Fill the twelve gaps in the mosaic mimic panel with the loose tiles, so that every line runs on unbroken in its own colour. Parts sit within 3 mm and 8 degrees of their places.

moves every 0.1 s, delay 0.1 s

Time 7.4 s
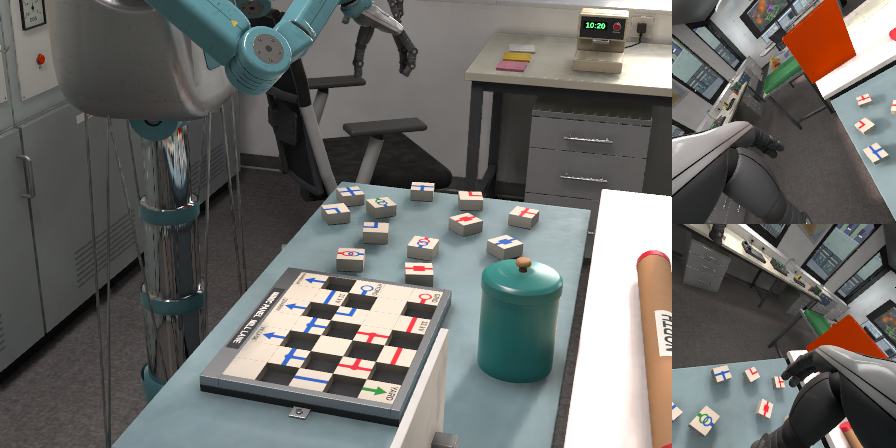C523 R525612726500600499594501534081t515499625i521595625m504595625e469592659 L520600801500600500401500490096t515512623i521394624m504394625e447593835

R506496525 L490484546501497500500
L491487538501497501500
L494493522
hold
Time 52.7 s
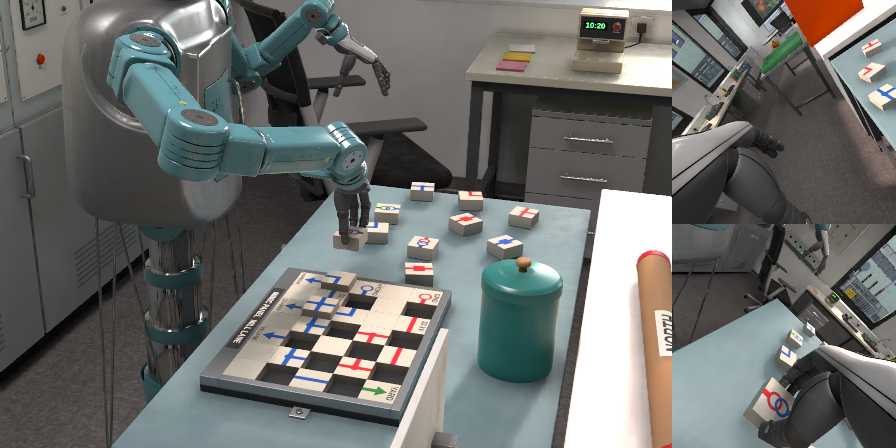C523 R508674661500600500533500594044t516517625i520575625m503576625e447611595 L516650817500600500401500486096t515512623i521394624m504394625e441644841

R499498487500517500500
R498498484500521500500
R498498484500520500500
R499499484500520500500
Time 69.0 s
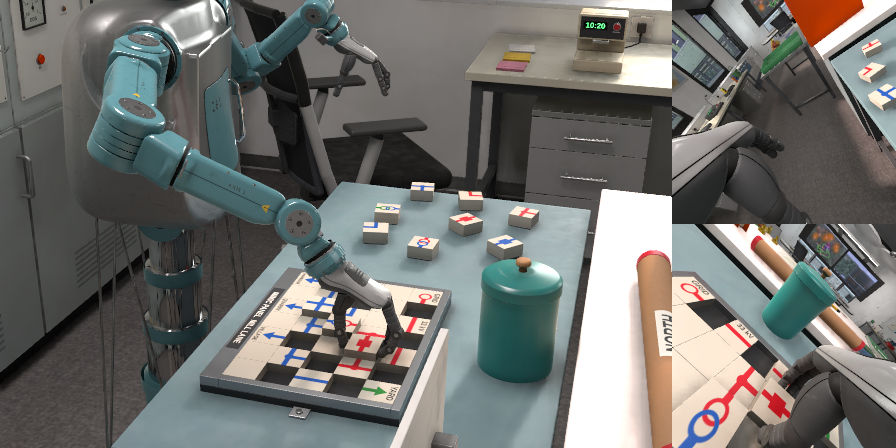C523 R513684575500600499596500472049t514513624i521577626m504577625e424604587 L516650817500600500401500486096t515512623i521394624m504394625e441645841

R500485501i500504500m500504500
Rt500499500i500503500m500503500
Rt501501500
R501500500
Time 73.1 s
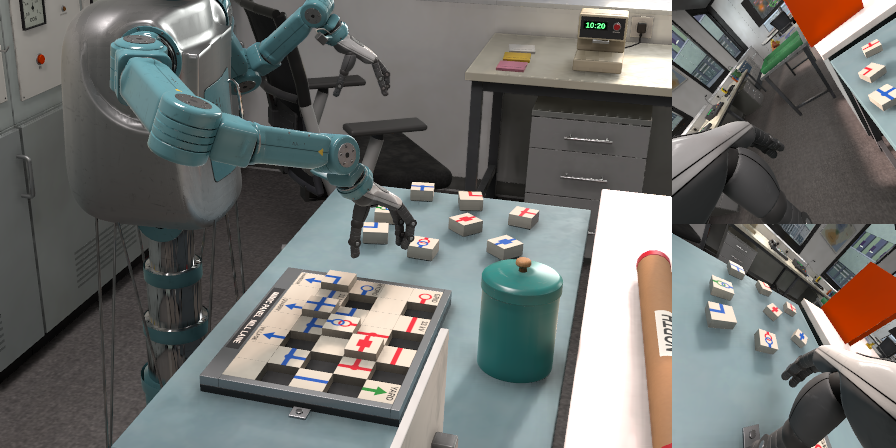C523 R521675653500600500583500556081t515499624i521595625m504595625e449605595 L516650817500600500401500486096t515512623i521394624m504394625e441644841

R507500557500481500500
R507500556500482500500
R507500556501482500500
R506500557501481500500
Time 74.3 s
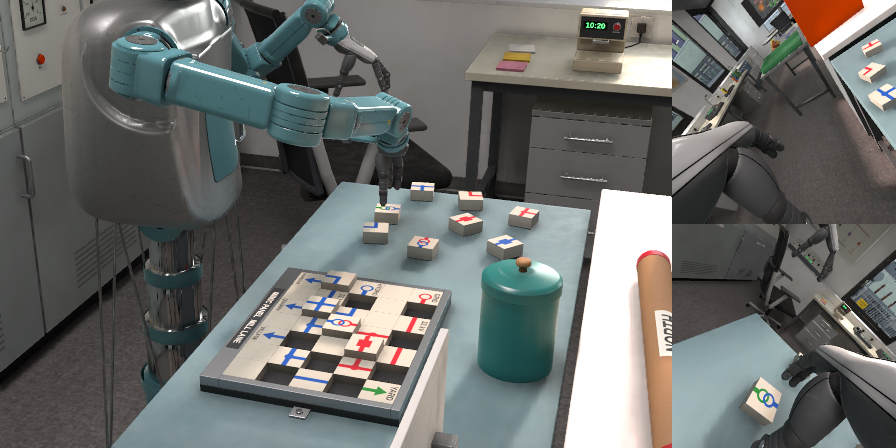C523 R529677722499600500519500598081t515499624i521595625m504595625e486613641 L516650817500600500401500486096t515512623i521394624m504394625e441645841

R501506511500496499500
hold
hold
hold
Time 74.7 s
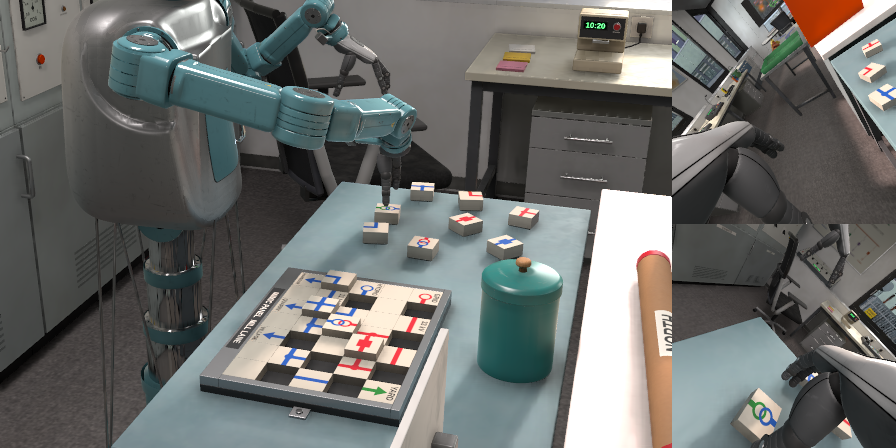C523 R529679724500600500515500599081t515499624i521595625m504595625e487615644 L516650817500600500401500486096t515512623i521394624m504394625e441645841

R500511500t500504500i500497500m500497500e500503503
R500522500t500510500i500491500m500492500e499509505
R500524500t500513500i500487500m500488500
R500518500t500513500i500487500m500488500
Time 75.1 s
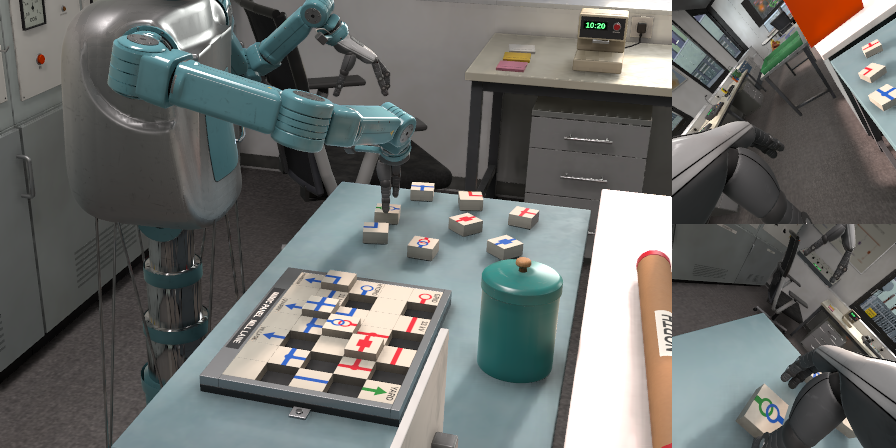C523 R529685724500600500515500599066t515507624i521587625m504588625e486618645 L516650817500600500401500486096t515512623i521394624m504394625e441645841

R500509500t500512500i500488500m500488500
Rt500511500i500488500m500488500
Rt500509500i500489500m500488500
R500498500t500504500i500497500m500500499
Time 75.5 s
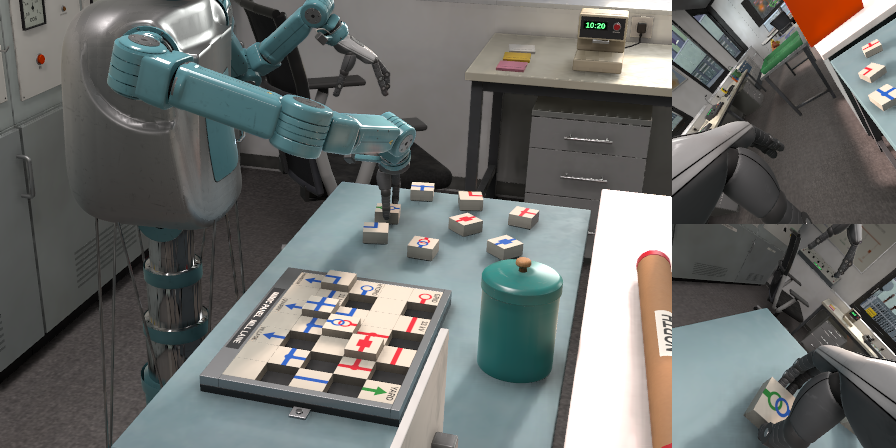C523 R529688724500600500516500599046t515515625i521576626m504576626e486619646 L516650817500600500401500486096t515512623i521394624m504394625e441644841

R500489500t501519497i500491498m500498498
R500477498500501500500t502532492i499484496m500494497
R499469490500505500500t503534491i499480495m500491498
R498468481500510500500t503534490i499476494m500486497
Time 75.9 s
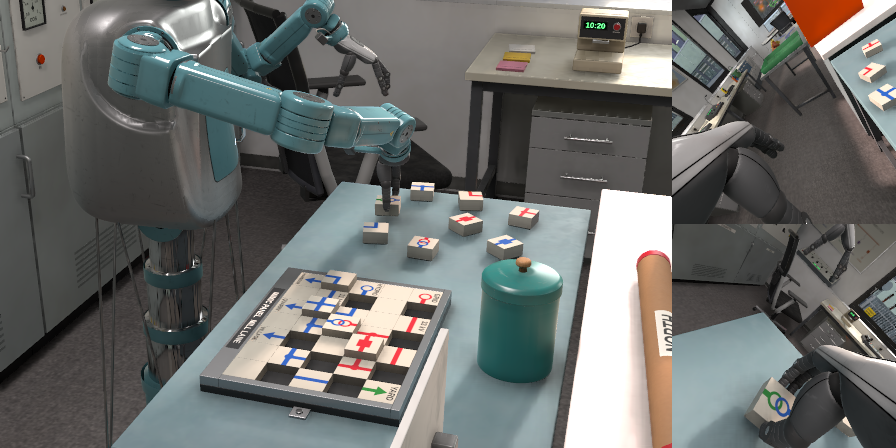C523 R529680723500600500518500598044t515517624i521577625m504577625e486615642 L516650817500600500401500486096t515512623i521394624m504394625e441644841

R496477472500515500500e493474467
R495488468500517501500e490478467
R496496478500512501500t503534490
hold
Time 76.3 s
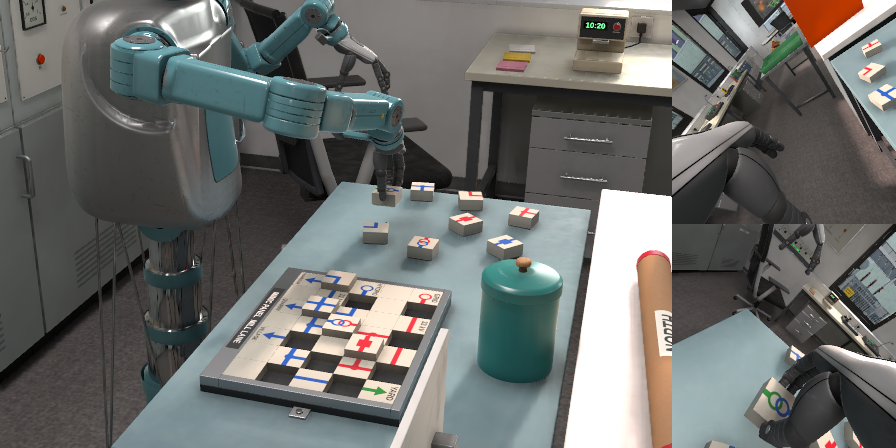C523 R527673712500600500538500593044t515517624i520576625m504577625e483606630 L516650816500600500401500486096t515512623i521394624m504394625e441645841

hold
hold
hold
R497500485500508500500
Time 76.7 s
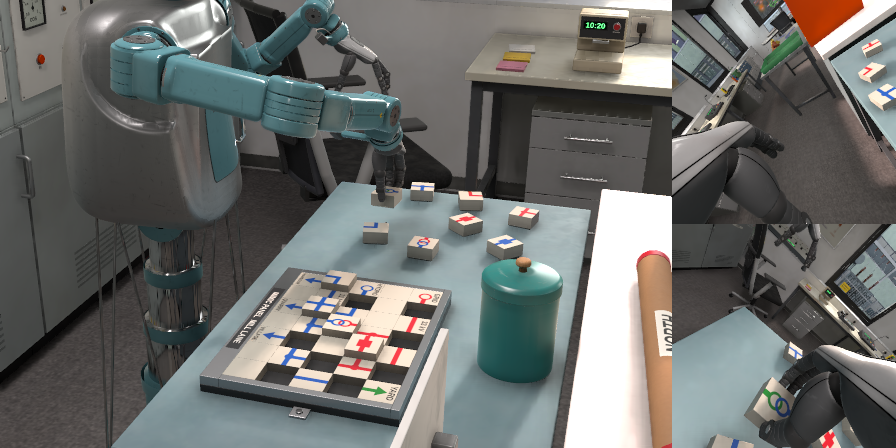C523 R527673712500600500538500592044t515517625i520576625m504577625e483606630 L516650817500600500401500486096t515512623i521394624m504394625e441645841

R495500470500516500500
R494500462500520500500
R494500462500520500500
R495500463500520500500
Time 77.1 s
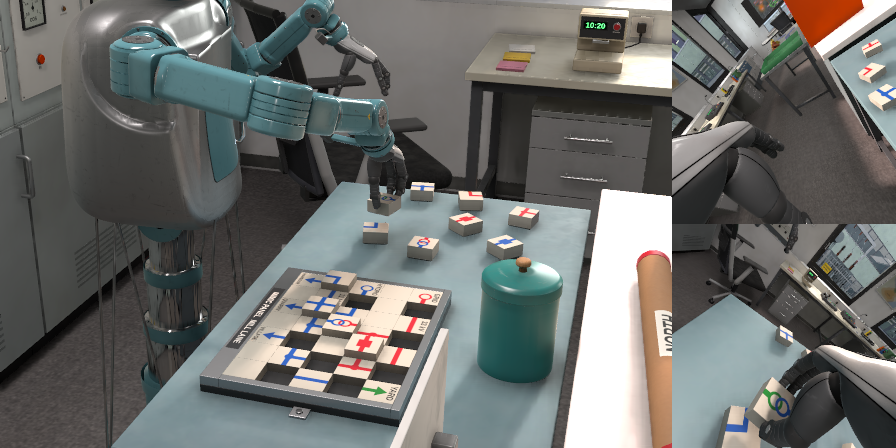C523 R525673698500600500560500580044t515517625i520576625m504577625e477604618 L516650816500600500401500486096t515512623i521394624m504394625e441645841

R495500464500520500500
R494500464500520500500
R494500463500520500500
R494500463500521501500e478501480
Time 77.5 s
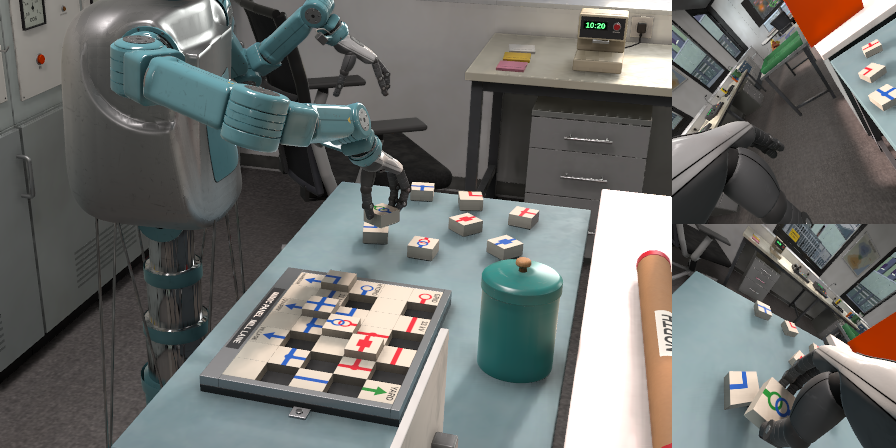C523 R523673682500600500581500559044t515517625i520576625m504577625e467606608 L516650817500600500401500486096t515512623i521394624m504394625e441645841

R494500463500520500500e478499482
R494500464500520500500
R494500463500520500500
R495500463500520501500
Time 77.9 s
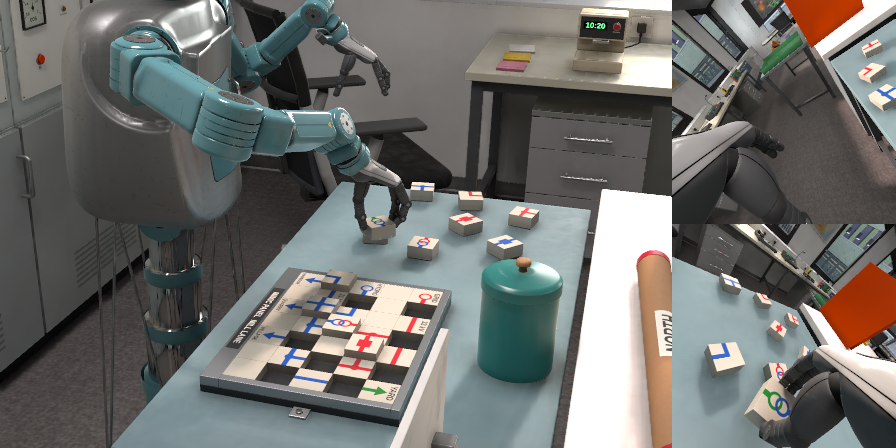C523 R521673667500600500594500533044t515517625i520576625m504577625e457606600 L516650817500600500401500486096t515512623i521394624m504394625e440644841

R495500463499520501500
R494500464499520500500
R494500463500520500500
R494501463500520500500
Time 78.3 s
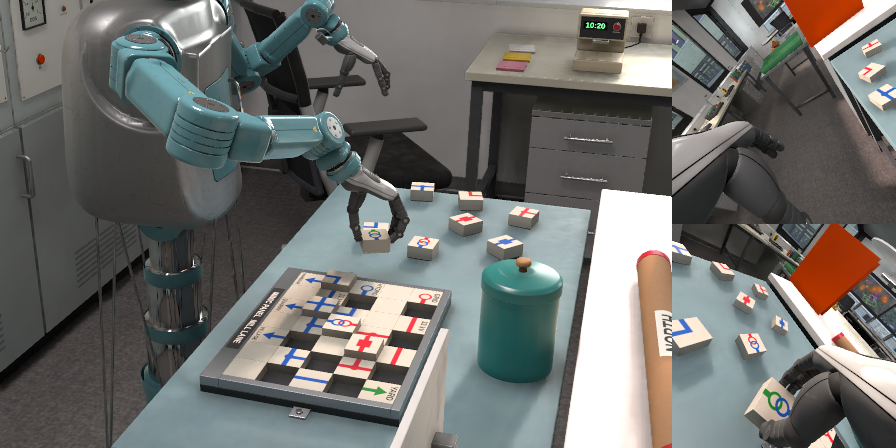C523 R518673652500600500600500504044t515517625i520576625m504577625e449607595 L516650817500600500401500486096t515512623i521394624m504394625e440644841

R494501463500520500500
R495500464499520500500e485497493
R495499464499520500500e487494494
R495499463500520500500
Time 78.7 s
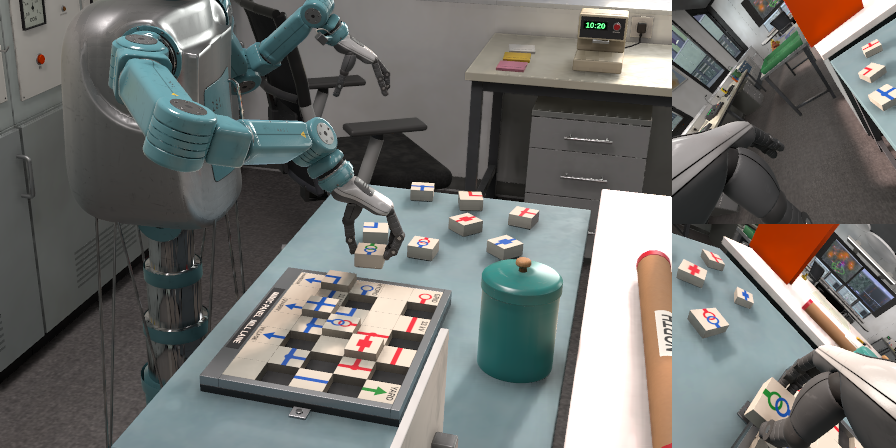C523 R516673636500600500597500475044t515517625i520576625m504577625e442605592 L516650817500600500401500486096t515512623i521394624m504394625e441645841

R494500463500520500500
R494501463500520500500
R494500463500520500500
R494500464500520500500
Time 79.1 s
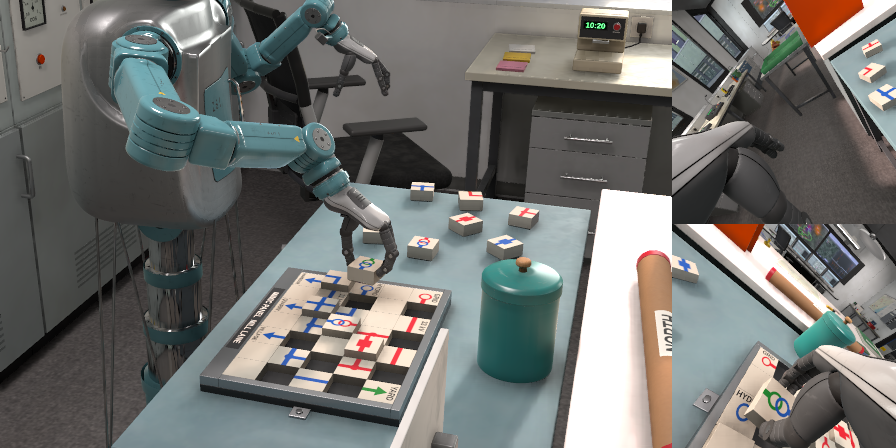C523 R514673621500600501586500448044t515517625i520576625m504577625e436605590 L516650817500600500401500486096t515512623i521394624m504394625e441644841

R494500463499520501500
R495500463499520501500
R495500463500520500500
R495500464500520500500
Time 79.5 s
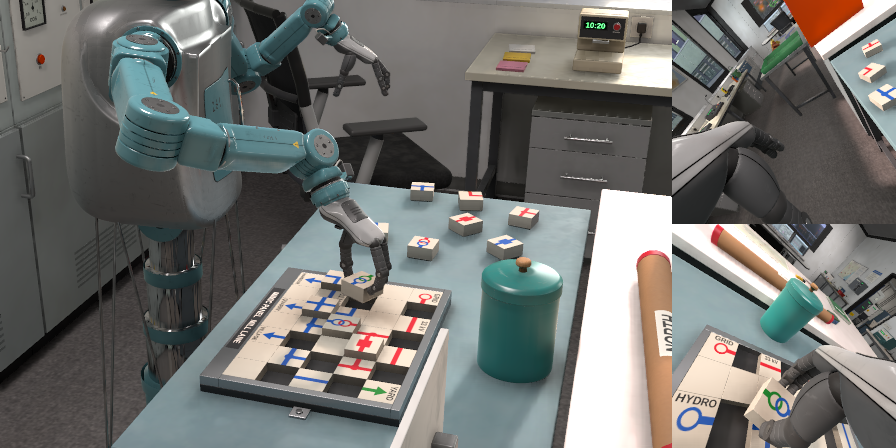C523 R512673605500600500567500426044t515517625i520576625m504577625e433605589 L516650817500600500401500486096t515512623i521394624m504394625e441644841

R494500464500520500500
R494500463499520500500
R494500463499520500500
R494500463500520500500e502496500
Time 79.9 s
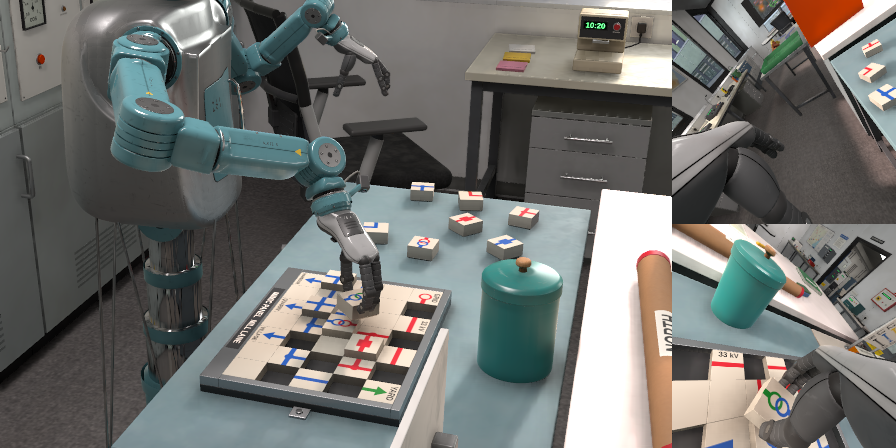C523 R510673589500600500542500409044t515517625i520576625m504577625e432605589 L516650817500600500401500486096t515512623i521394624m504394625e441644841

R495500464500520500500
R495499464499520500500
R494500464499520500500
R495500463500519500500
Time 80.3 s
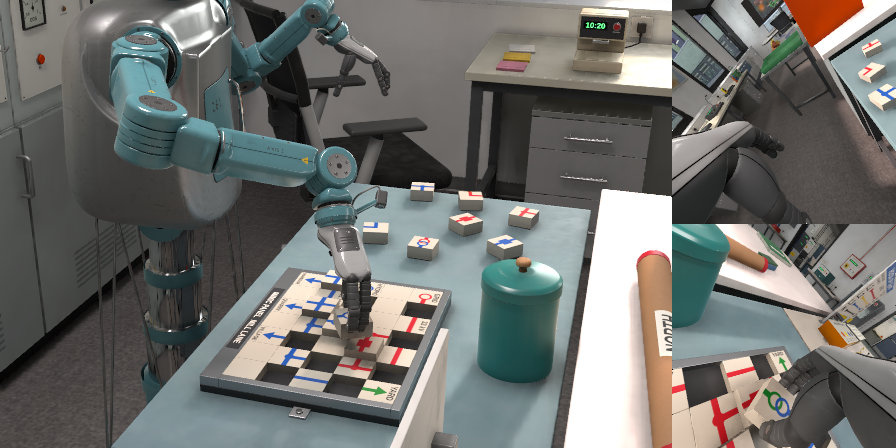C523 R507673574500600500514500401044t515517625i520576625m504577625e434604589 L516650817500600500401500486096t515512623i521394624m504394625e441645841

R495500463500519500500
R494500463500520500500
R494501464499520500500
R495504466499518500500
